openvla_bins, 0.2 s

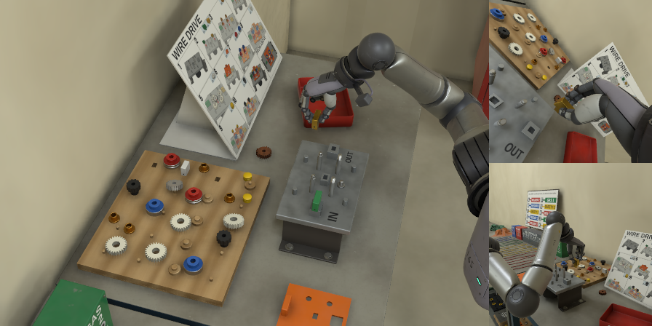R 150 -94 1381, 0 71 70, -96 -20 21, 7, tips 13 30 104, 19 50 105, 6 49 105, -8 36 47. Base. Camera 1075, 1 -71 -70

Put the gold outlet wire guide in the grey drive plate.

131 128 126 128 128 128 0 128 128 128 128 128 128 128 128 128 128 128 128 104 141 128
